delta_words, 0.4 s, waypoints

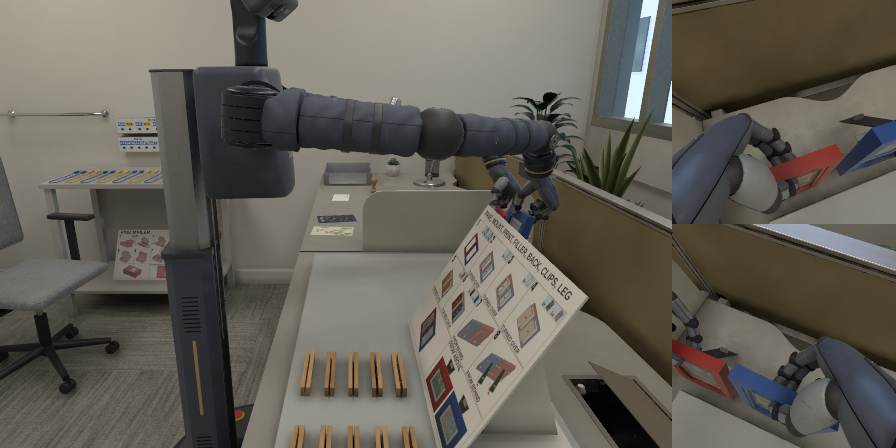R 453 323 1132, -40 81 42, 90 44 1, 13, tips 15 32 124, 22 61 125, 6 60 124, -10 43 56, -22 42 51. L 456 363 1296, -43 77 -48, -88 -47 4, 13, tips 14 -32 124, 24 -60 125, 5 -60 124, -10 -43 56, -22 -42 50. Base. Camera 541, 0 29 96, 100 1 0

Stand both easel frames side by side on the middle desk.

R left 1 up 1 near 1 tipaway 0 close 13t505527489i499485494m499485492r500500500l501500501 L left 5 down 8 near 6 tipnear 1 tipleft 2 close 13t504477492i498512496m500512494r500501500l500500500 B500500500
